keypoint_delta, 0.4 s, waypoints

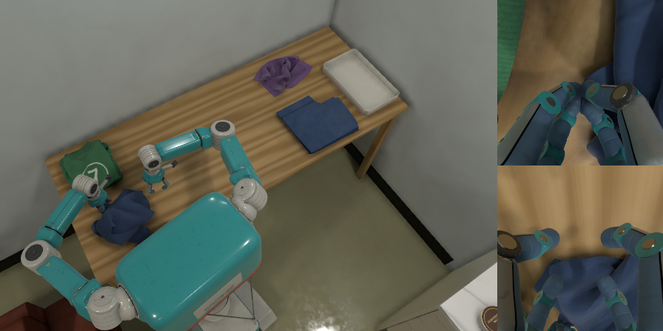R -381 1481 703, -9 99 -5, -32 -7 -95, 50, tips 0 -32 123, 32 0 124, 0 32 123, -31 0 123. L -609 1536 639, -4 100 7, 96 2 26, 1, tips 0 9 124, 5 0 125, 0 -5 125, -11 0 120. Base. Camera 2351, 0 88 47, 100 0 0

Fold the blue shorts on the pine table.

R500500500498500496501501504t500500501i500500500m500500500r500500500 L500448496494499500503499501t500466469i454500446m500543446r536500465 B500500500
